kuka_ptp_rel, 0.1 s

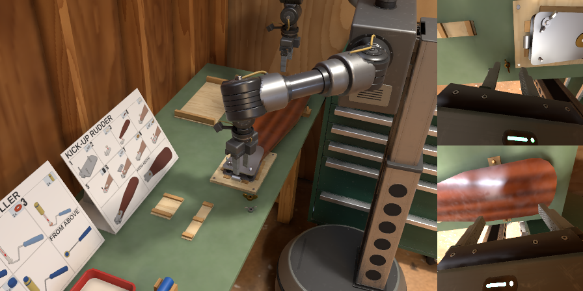R joints 101 48 -110 137 -77 -3 -2, 378 -296 203, 0 0 -100, -2 -100 0, 110. L joints 93 47 -120 124 -66 -13 -39, 397 315 116, 0 0 -100, -39 -92 0, 40. Torso joints 836. Base. Camera 90 1534 1124, 24 -77 -59, -95 -30 0

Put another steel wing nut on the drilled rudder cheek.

R: PTP_REL {A1 -0.20, A2 -0.12, A3 -0.05, A4 -0.13, A5 0.05, A6 -0.19, A7 -0.02}
L: PTP_REL {A1 -0.71, A2 3.34, A3 -0.55, A4 0.78, A5 0.26, A6 -1.27, A7 7.68}
SET_torso({t1 1.3})
